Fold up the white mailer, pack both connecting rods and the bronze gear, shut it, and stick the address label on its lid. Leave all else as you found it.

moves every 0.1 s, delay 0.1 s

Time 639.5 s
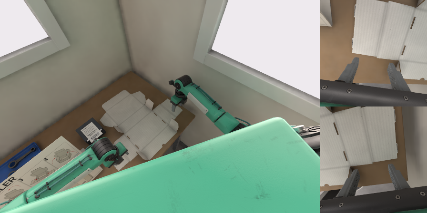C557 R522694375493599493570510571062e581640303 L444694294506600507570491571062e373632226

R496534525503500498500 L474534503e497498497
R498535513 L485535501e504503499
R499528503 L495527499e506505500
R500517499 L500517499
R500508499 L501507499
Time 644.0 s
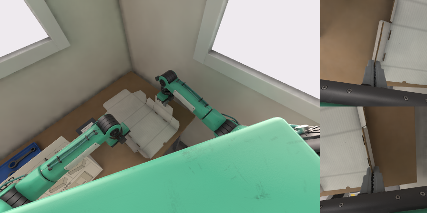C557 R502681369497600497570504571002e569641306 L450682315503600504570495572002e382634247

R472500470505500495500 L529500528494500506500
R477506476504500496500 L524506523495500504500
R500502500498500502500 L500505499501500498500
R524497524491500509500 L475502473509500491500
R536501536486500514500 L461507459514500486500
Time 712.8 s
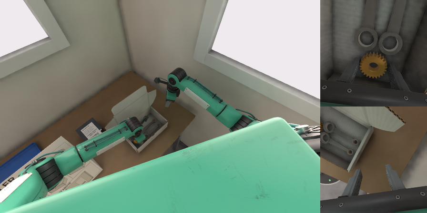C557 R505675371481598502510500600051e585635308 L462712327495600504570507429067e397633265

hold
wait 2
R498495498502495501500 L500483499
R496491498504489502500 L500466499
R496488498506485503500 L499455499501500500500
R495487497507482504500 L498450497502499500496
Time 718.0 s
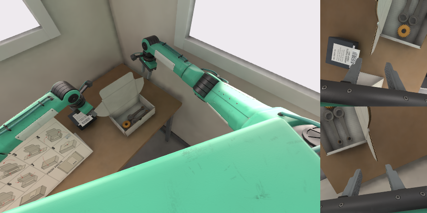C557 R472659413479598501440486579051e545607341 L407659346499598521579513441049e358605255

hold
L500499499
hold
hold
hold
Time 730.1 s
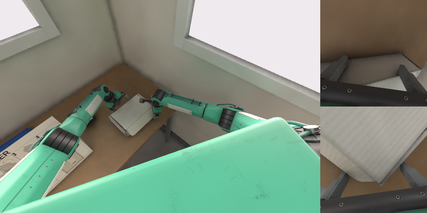C557 R482705376477595522480474594110e574631317 L437703385541589518563457565109e410620287

R490473507507499505500
R488473507509494505500
R484473505510484500500
R482475503510477495500
R487483502507484496500
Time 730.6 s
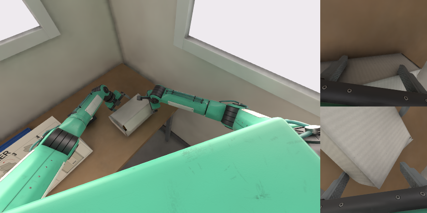C557 R476692379470591530465460585110e576629320 L436703385541589519563457565109e409620287

R495492501
hold
hold
R491492499502484494500
R483489499504471488490
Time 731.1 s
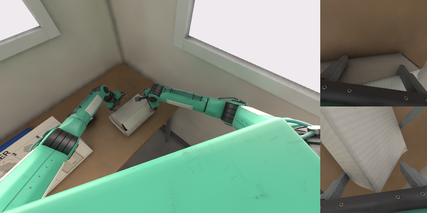C557 R474690379470591530453459578110e575626323 L436703385541589519563457565109e410620287

R484491503503479492500
R489497505500492497477
R494501505496499495500
R497503502492500491500
R499505500490500489500
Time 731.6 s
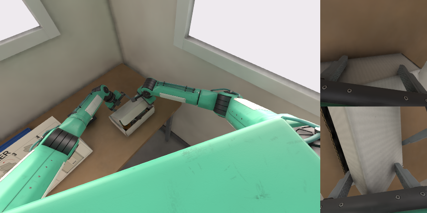C557 R468688381476595521430468564088e567621330 L436703385541589519563457565109e409620287

R500507499490501489500
R502507497491501489500
R505507495492500491500
R507506493493500493500
R510507490494500493522
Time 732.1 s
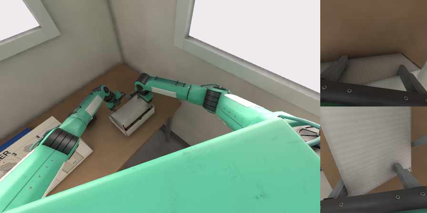C557 R469690380491599507426489567089e556618334 L437703385542589518563457565109e410620287

R509509491494500492500
R504509496494500493500
R501507499495500495500
R501506499497500496500
hold
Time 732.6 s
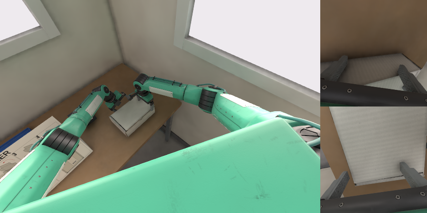C557 R471694378500600499426501567110e551618334 L437703384542589518563458565109e410620287

hold
R500501499
hold
R500500499 L499496498500500501494
R500494499 L493485496500499503500
R499487499499501500486 L486472492501497505481e469501485
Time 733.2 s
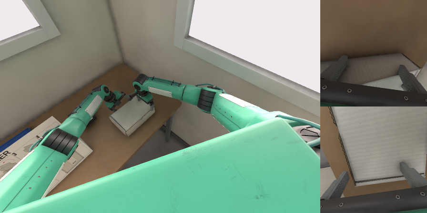C557 R471694378501600499426502567110e550618334 L436702384540590518563459565103e409621287

R495480501499501502500 L479461487501497509500e460498481
R491477503500500503469 L475458482501499513474e461494484
R487479505501500505500 L473467478501506520500
R485483507501501508471 L472479475500513527474
R482486509501501509500 L475491474499518531500
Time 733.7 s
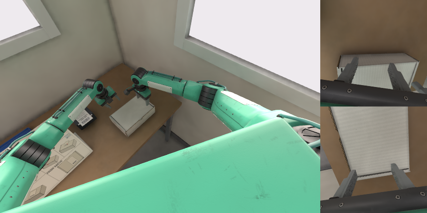C557 R466684380495600499426497568063e551615336 L424684375515597520575476562053e389619276

R481488510501500509465 L478499475498521531488
R479489510501500510500 L478501476497521531500
R479490509502501510475 L478501476498521531500
R482491508502501509500 L479500476498521531500e490491500
R488493506501500506500 L479499477498521531500e491491500
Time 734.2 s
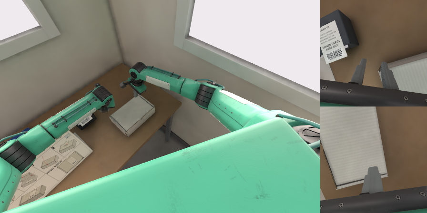C557 R455678386477597501429483568000e548614336 L411684362465591522592529528031e380614274

R494496503500500503500 L481498478498521531500e493493499
R498498500 L481498478499520531500e493494498
L482498478499520530500
L483498478498520530500
L483499479498521531500
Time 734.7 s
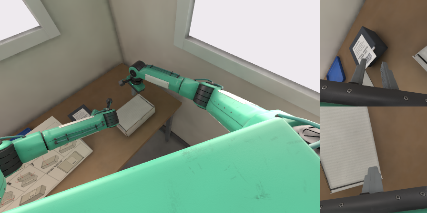C557 R452677387473596501430480568000e546614336 L400683350431560541563577494031e375610272

L484502482499520529500e496497499
L486511488499514522500
L489517495499508513500
L495512498499504506500
hold
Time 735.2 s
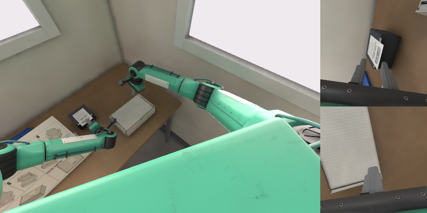C557 R452677387473596501430480568000e546614336 L392688344426531560524595480031e374610271

hold
L501499500
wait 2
L501499499
R500500500 L502499499
hold
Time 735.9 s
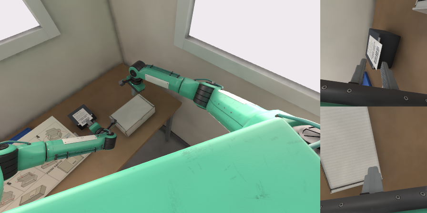C557 R452677387473596501430480568000e546614336 L392688344427531560523595480031e374611270

hold
hold
Le500504495
Le500513485
L501499499e500520477
Le501522474
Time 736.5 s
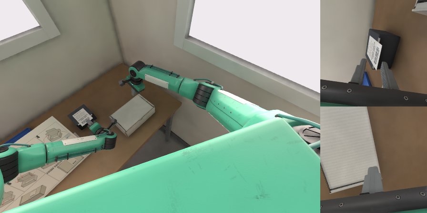C557 R452678388473596501430480568000e546614336 L393689344427531560524595479031e374614267

Le504522474
L501499499501501500500e506521475
Le508521476
Le510521476
L501498499e512521477
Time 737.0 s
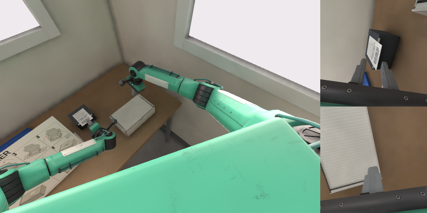C557 R452678388473596501430480568000e546614336 L392689344427531561524595480031e376626253

Le515521477
Le515519480
hold
hold
hold
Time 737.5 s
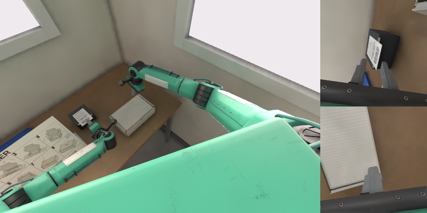C557 R452678388473596501430480568000e545614336 L392689344427531560524595480031e381635242

hold
hold
L489507506
L479514513
L478513514500501500500
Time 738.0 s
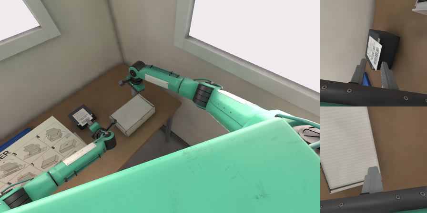C557 R452678388473596501430480568000e545614336 L390690345427531561524595480031e381635242

R500499499 L483508512
L491502507
hold
hold
L501499499500500500468
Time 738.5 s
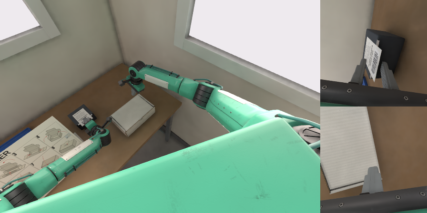C557 R452678388473596501430480568000e546614336 L383694351427531561523595480031e382634245

hold
hold
hold
hold
L501502498499500500500
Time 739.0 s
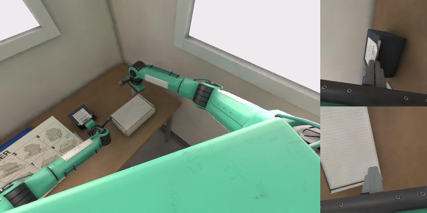C557 R452678388473596501430480568000e545614336 L383693351427530561523595480000e382634245

hold
hold
L500495499
L499488501
L496477503
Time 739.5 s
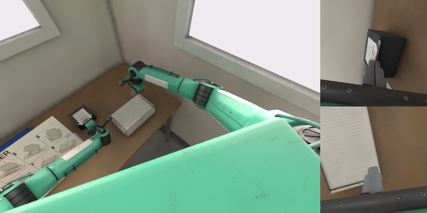C557 R452678388473596501430480568000e545614336 L383693351427530561523595480000e381634245

L495470505
L504464507
L516461508e497493510
L532470508e507499516
L545481508
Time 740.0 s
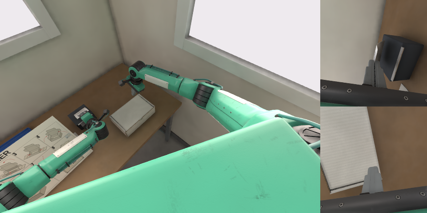C557 R452678388473596501430480568000e546614336 L384677354427531561523595480000e377630246

L549488508
L550491507
L550494506
L550496506e532507521
L550497507501501500500e533505522
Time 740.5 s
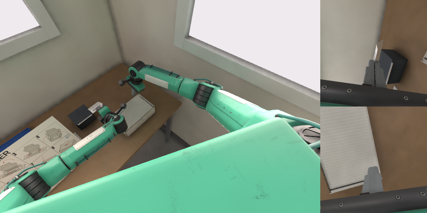C557 R452678388473596501430480568000e545614336 L410670359427531561523595479000e391635255

L551498507e536506520
L550502505e539507517
L550505504e540505516
L550508503
L548509503
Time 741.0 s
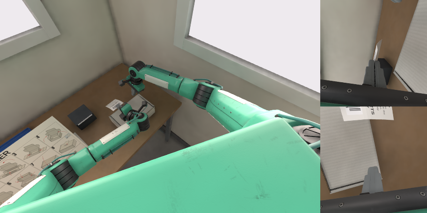C557 R452678388473596501430480568000e545614336 L438671362428530562523595480000e410638265

L542509502
L534508501
L519504500
hold
L499499499
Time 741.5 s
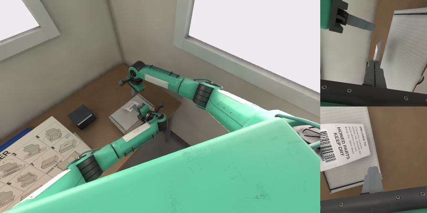C557 R452678388473596501430480568000e545614336 L458675364427530562523595480000e429639269

hold
hold
hold
hold
L499499498
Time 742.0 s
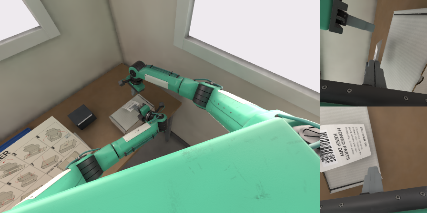C557 R452678388473596501430480568000e545614336 L458675364428531562523595480000e429639269

hold
L499499499
hold
hold
R493503490 L500508499500501500500
R486507481 L500517499
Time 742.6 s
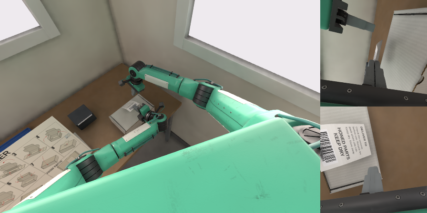C557 R452678388473596501430480568000e545614336 L458675364428531562523595480000e429639269

R483509477 L502519497
R484509478501500500500 L504515495
R484509477 L505513494
R485510479 L504513495
R490517488 L503511496
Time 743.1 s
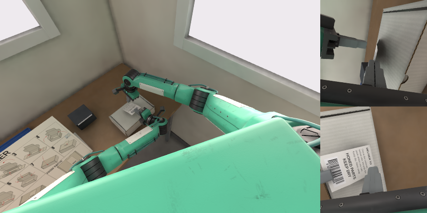C557 R444683377473596502430479568000e541618332 L459684363428530562523595480000e433641268

R496523495 L502509497
R501521499 L501505498
R501514499
R500510499
R500507499 L500499498500500500510
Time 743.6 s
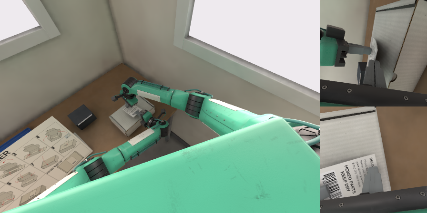C557 R441693374473596502430479568000e537621329 L461689362428530563523595480000e435641267

R500506499
hold
hold
L500499499
L506495494e500499502
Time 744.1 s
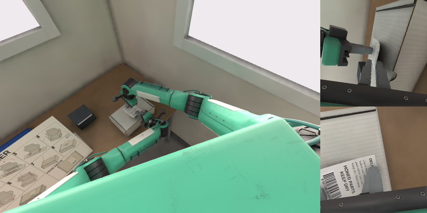C557 R441694375473596502430479568000e536621329 L460689362428530563523595480010e435641268

L513491488
L519487483
R501505498 L523484479500500500510
R501498498e502497503 L524475479
R503491496500500499500 L522470480
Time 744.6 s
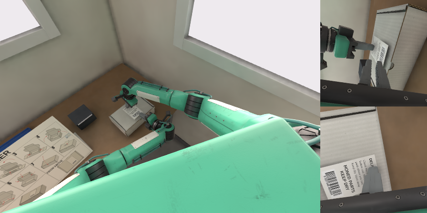C557 R441694374473596502430479568000e536621329 L469684355428531563523595479011e436642266

R513491487500500493500 L513480487
R522497478499499487500 L504492494
R516508483499499490500
R505514494
R500511499
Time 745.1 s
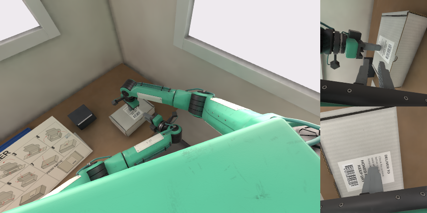C557 R447693368485599501427488568000e540621330 L475675349428531563523595479020e437643264

R500505499
R500498499
R502491497
R513490487
R524496477
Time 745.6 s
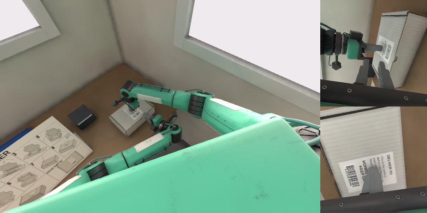C557 R448693367486599501427489568000e540621330 L475676349428531563523595479020e438643264

R519507482
R507514493
R499511499 L499500500
R498507500
hold
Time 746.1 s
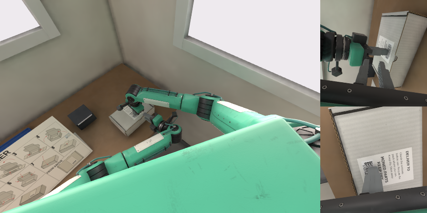C557 R454695362486599501427489568000e548624329 L475675349428530563522595480020e437643265

hold
hold
hold
L498499501
hold
hold
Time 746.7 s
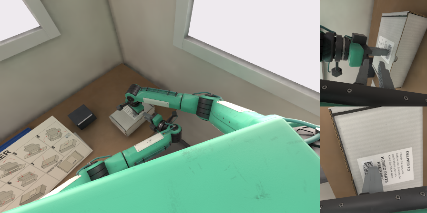C557 R454695362487599501427489568000e548624329 L474675350428530563523595480020e437643265

hold
R499493500500500501510 L496500496500501500507
R499479501500500501525 L493500492500503500516
R502465504500502502500 L491499489500504500500
R508460508500504502522 L490498487500504500509
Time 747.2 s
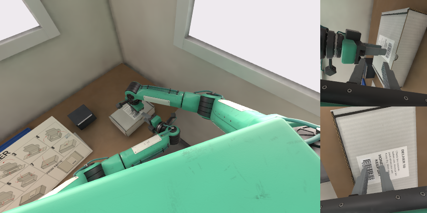C557 R455689362486599501428489568025e550623329 L473676347430531565522595479036e435643262

R516465516500507503500 L490499487500504500500
R522473524500509504522 L490500488500504500509
R525481529499511505500 L490500489500504500500
R525485530499512506513 L491500489500504500506e481500495
R522489525499510505500 L492499490500503500500
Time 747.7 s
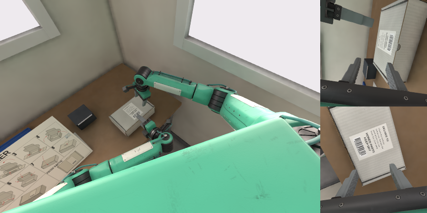C557 R466674375479598503441485579078e561618333 L467675342436531570520595477060e423645258

R517491518500507503500 L493499492500502500500
R508495509500504501500 L496499495
R502498502
hold
hold
hold
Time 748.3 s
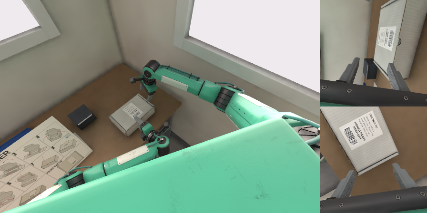C557 R472671382475597504449483585080e567617334 L465675339438531572520595476060e418645256

hold
R499499498 L500500498
R498499498 L500500497
hold
L500499499
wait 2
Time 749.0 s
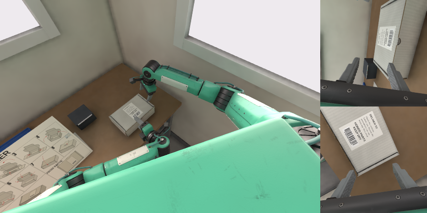C557 R471671382475597504449483584080e567617334 L465675339437531572520595476060e418645256

hold
hold
hold
hold
hold
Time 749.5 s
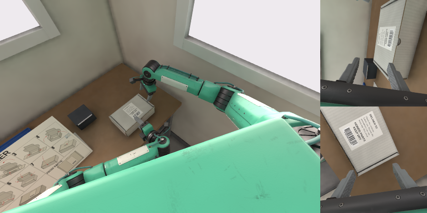C557 R471671382475597504449483584080e567617334 L465675339437531572520595476060e418645256

hold
hold
